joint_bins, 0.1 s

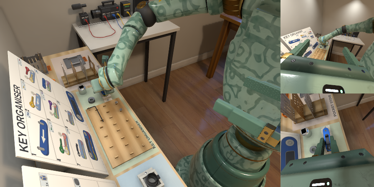R joints 64 53 -87 90 82 -121 -3, 452 -464 47, -2 -67 -74, -100 3 0, 19. L joints 23 28 -20 143 -120 65 -42, 341 17 354, 21 -97 -7, -97 -21 -12, 110. Torso joints 366. Base. Camera 613 134 577, -37 -63 -69, -87 50 1

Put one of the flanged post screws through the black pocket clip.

129 129 128 129 129 126 128 61 128 128 128 128 128 128 128 255 128 128 128 128
